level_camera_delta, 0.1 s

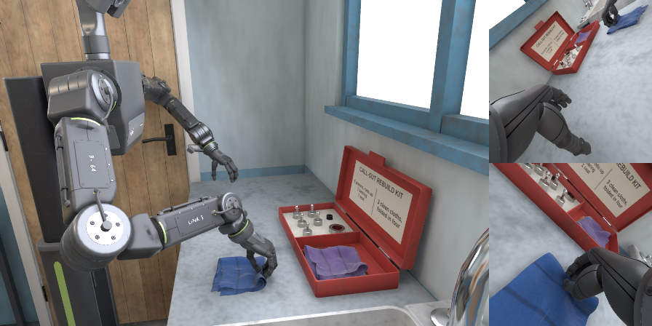R 14 499 716, -8 100 -1, 99 9 10, 1, tips 14 37 101, 17 51 105, 3 51 104, -10 48 103, -23 50 91. L -103 417 1200, 5 100 -3, -87 5 49, 72, tips 13 3 104, 17 -82 105, 4 -82 105, -10 -82 102, -24 -82 89. Base. Camera 514, -1 28 96, 100 5 0

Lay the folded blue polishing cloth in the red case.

R499501500t499497501i500497499m501500500r500501500l500502500 L500500500500500500501t500500501i500500500m500500500r500500500l500500500 B500500500
